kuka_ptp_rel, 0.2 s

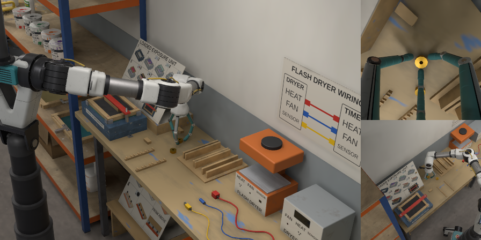R joints 65 64 -83 70 -95 71 -59, 532 -470 17, 0 0 -100, -43 -90 0, 38, tips 0 -26 199, 22 12 199, -22 13 200. Torso joints 474. Base. Camera -1400 -1221 1331, 81 31 -50, 37 -93 1

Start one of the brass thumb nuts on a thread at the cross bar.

GRIP(37.1)
SET_index({index_x -1.2, index_y -0.5, index_z 0.5})
SET_middle({middle_x 1.6, middle_y -1.2, middle_z 0.4})
